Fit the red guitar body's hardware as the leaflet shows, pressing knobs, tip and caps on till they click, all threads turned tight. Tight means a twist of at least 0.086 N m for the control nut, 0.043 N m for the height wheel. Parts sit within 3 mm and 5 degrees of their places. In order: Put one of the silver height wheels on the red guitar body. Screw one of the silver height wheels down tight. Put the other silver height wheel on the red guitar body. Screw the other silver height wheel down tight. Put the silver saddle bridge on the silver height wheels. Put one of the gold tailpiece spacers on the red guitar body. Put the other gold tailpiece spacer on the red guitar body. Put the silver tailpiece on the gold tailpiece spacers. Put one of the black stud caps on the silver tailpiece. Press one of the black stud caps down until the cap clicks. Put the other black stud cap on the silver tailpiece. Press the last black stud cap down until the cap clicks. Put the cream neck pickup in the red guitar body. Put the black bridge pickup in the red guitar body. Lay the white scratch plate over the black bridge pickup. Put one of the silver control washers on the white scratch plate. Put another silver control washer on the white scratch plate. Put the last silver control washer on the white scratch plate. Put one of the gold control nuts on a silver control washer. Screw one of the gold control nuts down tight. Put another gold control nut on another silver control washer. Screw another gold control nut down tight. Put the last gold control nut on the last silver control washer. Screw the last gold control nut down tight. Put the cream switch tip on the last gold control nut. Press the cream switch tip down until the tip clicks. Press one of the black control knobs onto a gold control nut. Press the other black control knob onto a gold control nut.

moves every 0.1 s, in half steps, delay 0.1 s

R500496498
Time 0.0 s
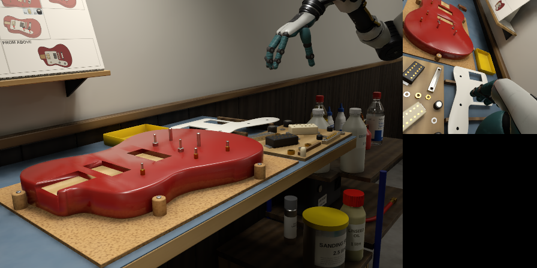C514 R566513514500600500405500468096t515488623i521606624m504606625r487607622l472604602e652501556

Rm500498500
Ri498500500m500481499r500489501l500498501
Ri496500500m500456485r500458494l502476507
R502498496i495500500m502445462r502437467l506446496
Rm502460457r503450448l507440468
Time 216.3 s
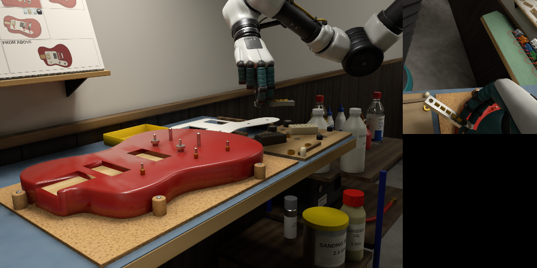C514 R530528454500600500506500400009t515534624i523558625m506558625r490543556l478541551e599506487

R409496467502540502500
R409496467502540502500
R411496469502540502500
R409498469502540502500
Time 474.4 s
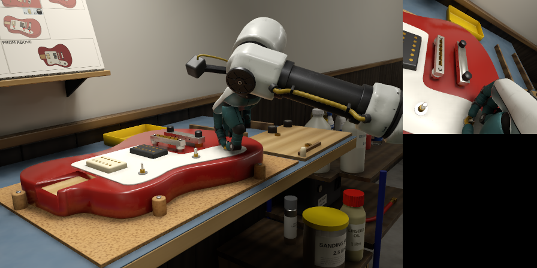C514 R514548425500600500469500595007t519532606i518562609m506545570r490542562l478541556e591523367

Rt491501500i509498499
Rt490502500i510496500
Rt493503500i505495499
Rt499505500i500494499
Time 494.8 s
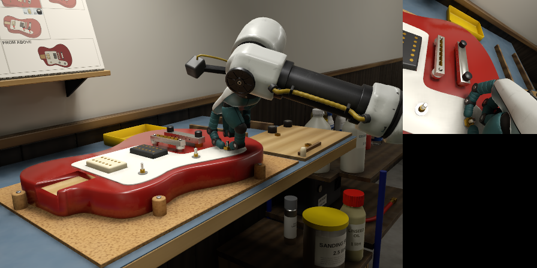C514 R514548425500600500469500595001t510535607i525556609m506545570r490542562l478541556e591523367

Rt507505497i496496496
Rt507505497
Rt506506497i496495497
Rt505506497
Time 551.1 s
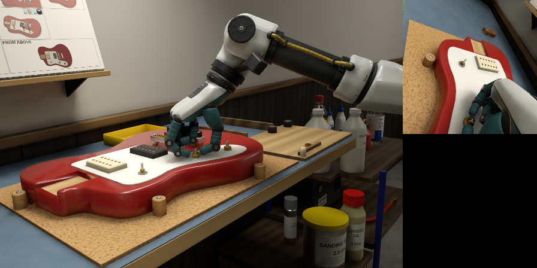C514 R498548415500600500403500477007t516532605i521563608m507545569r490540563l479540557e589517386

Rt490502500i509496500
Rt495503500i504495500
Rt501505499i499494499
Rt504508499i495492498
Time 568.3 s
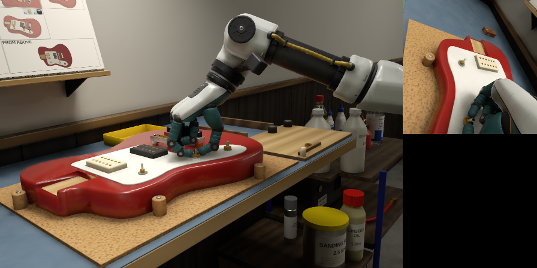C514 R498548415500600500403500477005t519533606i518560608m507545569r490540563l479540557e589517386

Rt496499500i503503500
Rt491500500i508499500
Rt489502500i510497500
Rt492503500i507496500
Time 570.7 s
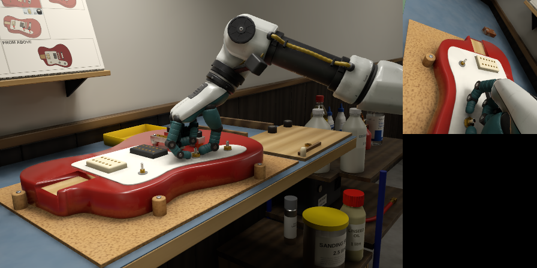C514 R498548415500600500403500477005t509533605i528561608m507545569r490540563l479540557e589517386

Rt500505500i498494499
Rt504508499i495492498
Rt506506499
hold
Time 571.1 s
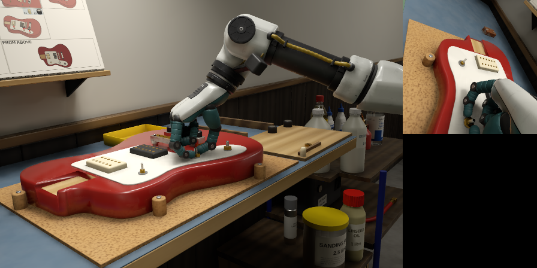C514 R498548415500600500403500477000t508536606i526556608m507545569r490540563l479540557e589517386

Rt506505498
Rt506505497i496496497
Rt507505497
Rt507505497i495496497
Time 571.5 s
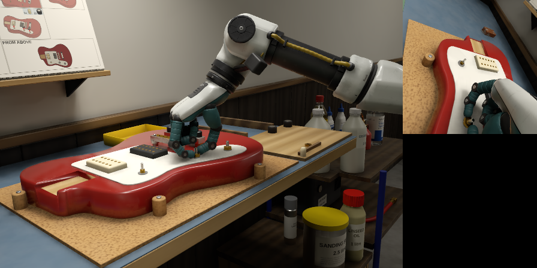C514 R498548415500600500403500477001t512535607i524557609m507545569r490540563l479540557e589517386

Rt507505497
Rt507506497i497495497
hold
Rt503500499i498500499
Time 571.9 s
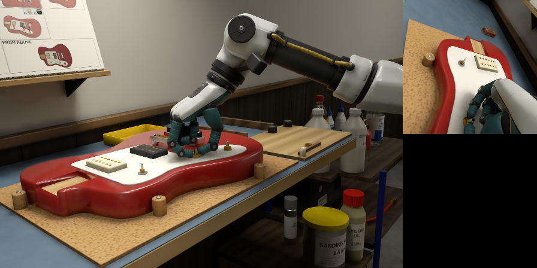C514 R498548415500600500403500477003t517534606i519558609m507545569r490540563l479540557e589517386

Rt502499499i499503499
Rt502498499i499505499
Rt500498500i501504500
Rt496499500i505502500
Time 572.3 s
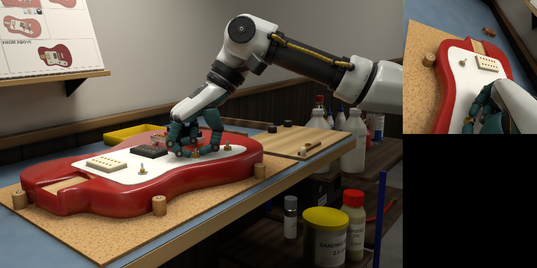C514 R498548415500600500403500477007t519532606i518563608m507545569r490540563l479540557e589517386

Rt491500500i509499500
Rt489502500i509496500
Rt492503500i505495500
Rt498505500i500494499
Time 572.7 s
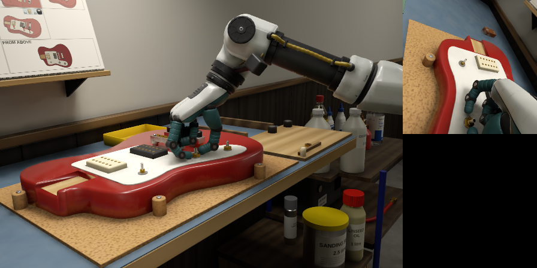C514 R498548415500600500403500477004t508533606i528560608m507545569r490540563l479540557e589517386

Rt504507499i497493498
Rt506507498i496493497
Ri497495498
Rt506505498i496496498
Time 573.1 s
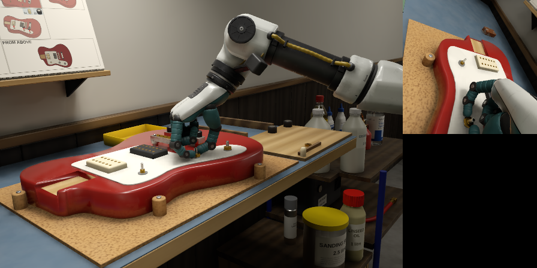C514 R498548415500600500403500477000t509536606i527556608m507545569r490540563l479540557e589517386

Rt506504498
Rt507504497i496496497
Rt507505497i496496497
Rt507505497i496496497
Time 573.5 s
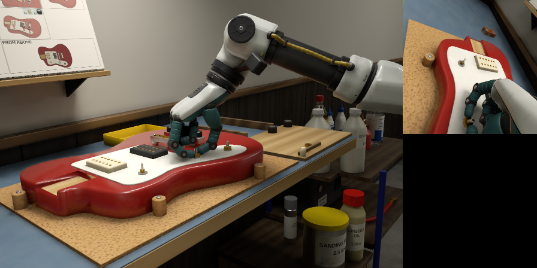C514 R498548415500600500403500477001t512534607i524557608m507545569r490540563l479540557e589517386

Rt506506497i496495497
Rt506506497
hold
Rt502500499i499501499
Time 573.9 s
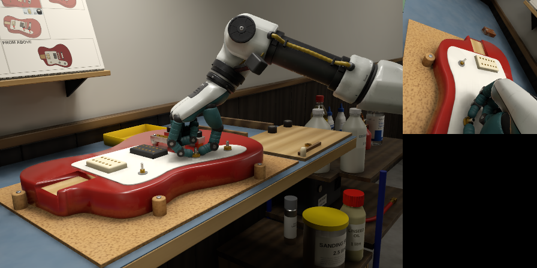C514 R498548415500600500403500477003t518534607i518558608m507545569r490540563l479540557e589517386

Rt502498499i500505500
hold
Rt498498499i503503500
Rt492500500i507500500
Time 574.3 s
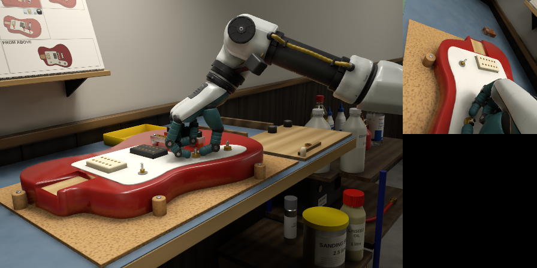C514 R498548415500600500403500477007t519532606i518563608m507545569r490540563l479540557e589517386

Rt489502500i510497499
Rt490502501
Rt496504500i503495499
Rt502506499i498493499
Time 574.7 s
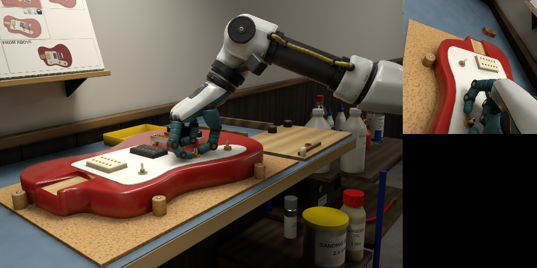C514 R498548415500600500403500477003t507534606i529559607m507545569r490540563l479540557e589517386

Rt505508498i495492498
Rt506505499
hold
Rt506505498i497496498
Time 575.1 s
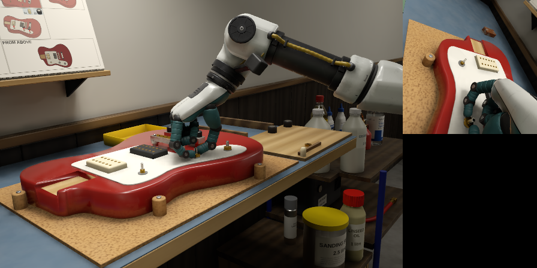C514 R498548415500600500403500477000t510536607i526556608m507545569r490540563l479540557e589517386

Rt506505497i496496497
Rt507505497i496496497
Rt507505497i496496497
Rt507505496i497495497
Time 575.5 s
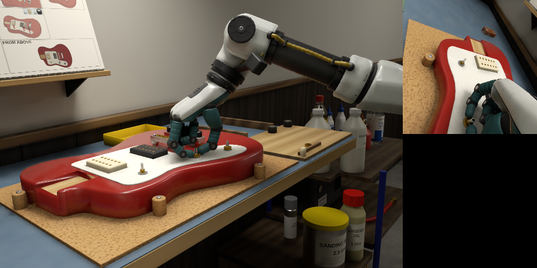C514 R498548415500600500403500477002t514534607i522558608m507545569r490540563l479540557e589517386

Ri497495497
Rt505506497
Rt502500500i498500500
Rt502499499i499503499
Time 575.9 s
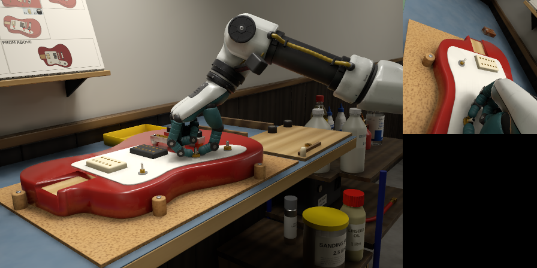C514 R498548415500600500403500477003t518534606i518558608m507545569r490540563l479540557e589517386

Rt502498499i500505500
Rt499498499i501504500
Rt494499500i505501500
Rt490501500i509498500
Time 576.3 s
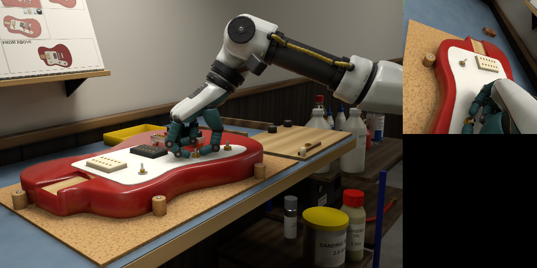C514 R498548415500600500403500477007t517532605i520563608m507545569r490540563l479540557e589517386

Rt490502500i510496500
Rt494503500i505496500
Rt500505500i500494499
Rt504507499i496493498
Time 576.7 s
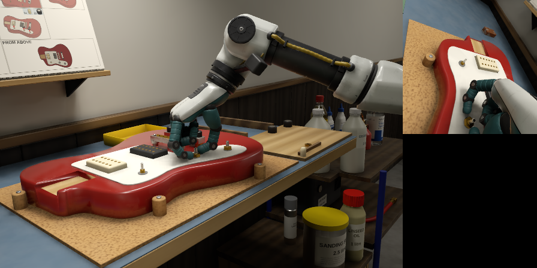C514 R498548415500600500403500477003t508534606i529559608m507545569r490540563l479540557e589517386

Rt505507498i495493497
Rt505505498
Rt506505498i497496498
Ri497496498
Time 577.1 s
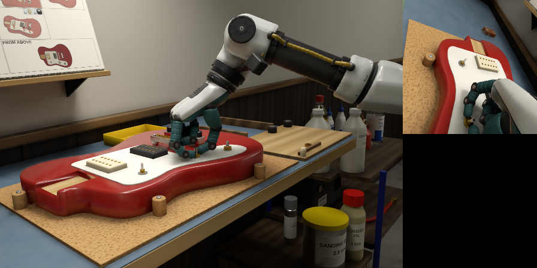C514 R498548415500600500403500477000t509536606i526556608m507545569r490540563l479540557e589517386

Rt506505497i496496497
Rt507505497i496496497
Rt507505497i496495497
Rt507506497i497495497
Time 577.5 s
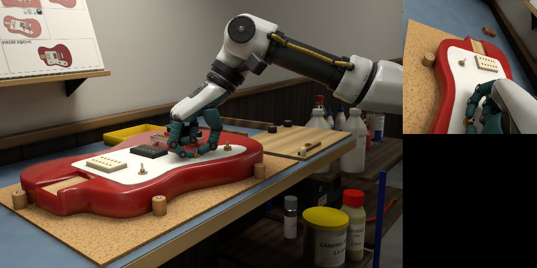C514 R498548415500600500403500477002t515534607i521558609m507545569r490540563l479540557e589517386

hold
hold
Rt502499499i499502499
Rt502498499i499505499
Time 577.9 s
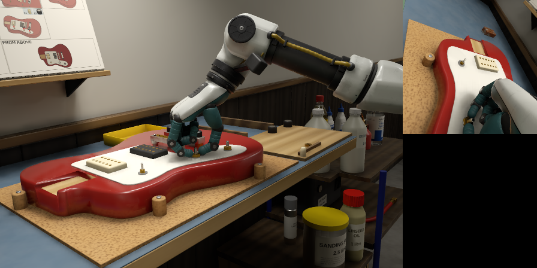C514 R498548415500600500403500477003t518534606i519558608m507545569r490540563l479540557e589517386

Rt501498499i500505500
Rt497499500i504503500
Rt492500500i508499500
Rt489502500i509497500
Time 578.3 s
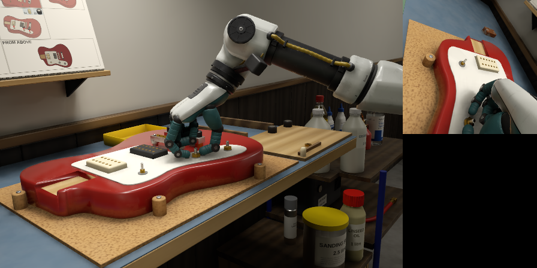C514 R498548415500600500403500477007t515532606i523563608m507545569r490540563l479540557e589517386

Ri506496500
Rt497504500i502495500
Rt503506499i498493498
Rt505508498i495492497
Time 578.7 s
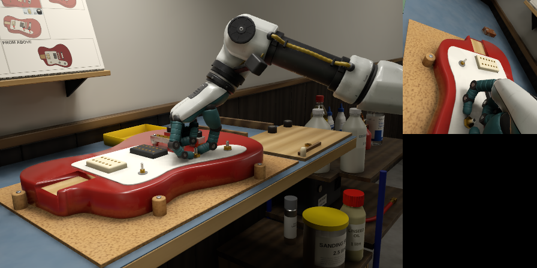C514 R498548415500600500403500477000t508535606i528556608m507545569r490540563l479540557e589517386

Rt506506499
hold
Rt506505498i497496498
Rt506505497i496496497
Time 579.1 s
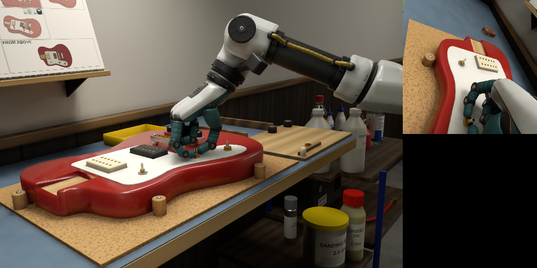C514 R498548415500600500403500477000t510536607i526556608m507545569r490540563l479540557e589517386

Rt507505497i496496497
Rt507505497i496495497
Rt507506496i497495497
Ri497495497
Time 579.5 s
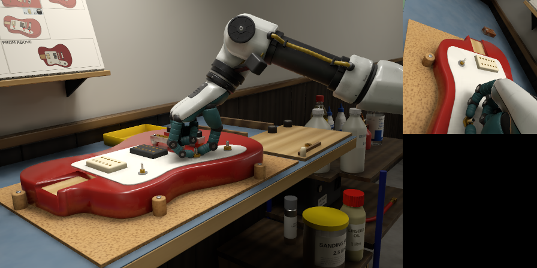C514 R498548415500600500403500477002t515534607i521558609m507545569r490540563l479540557e589517386

Rt505506497
Rt503499499i499501499
Rt503498499i499504499
Rt502497500i500505500
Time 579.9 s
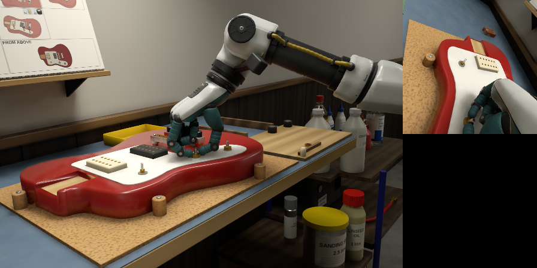C514 R498548415500600500403500477004t519533605i518559608m507545569r490540563l479540557e589517386

Rt498498500i502504500
Rt493500500i506500500
Rt489502500i509497500
Rt490503500i508496500
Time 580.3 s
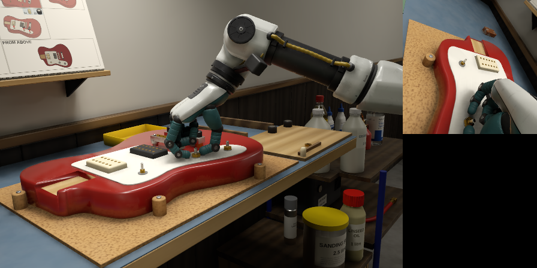C514 R498548415500600500403500477006t512532606i524562608m507545569r490540563l479540557e589517386

Rt495503500i504496500
Rt501505500i499494499
Rt505507499i496492498
Rt506506499i496493498
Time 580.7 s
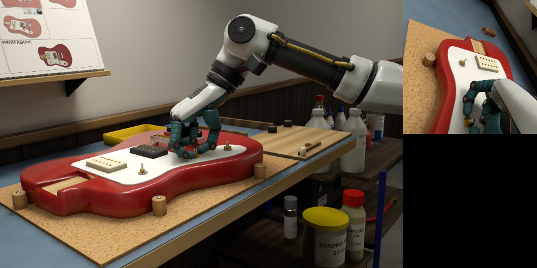C514 R498548415500600500403500477000t508536606i527556608m507545569r490540563l479540557e589517386

hold
Rt506505497i496496497
Rt507505497
Rt508505497i496496497
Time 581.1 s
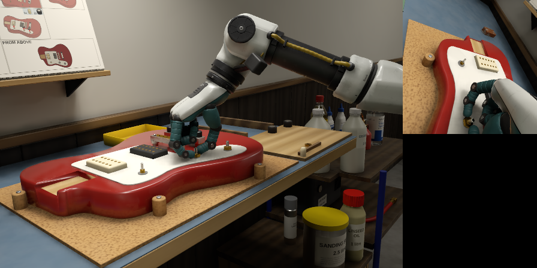C514 R498548415500600500403500477000t509535607i525557609m507545569r490540563l479540557e589517386

Rt509505497i496496497
Rt509505497i496496497
Rt509505496i496496497
Rt509506497i498496498
